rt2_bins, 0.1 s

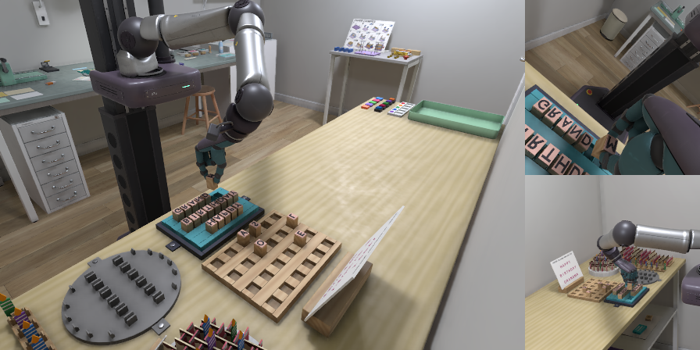R 497 -105 96, 1 -1 -100, -99 -15 -1, 6, tips 15 34 124, 16 64 125, 6 46 63, -10 42 56, -22 41 51. Camera 1024 -537 503, -55 66 -51, 76 65 2

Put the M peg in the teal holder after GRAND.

0 127 128 126 128 128 125 255 128 128 128 128 128 128 128 128 128 128 128 128 128 128 128
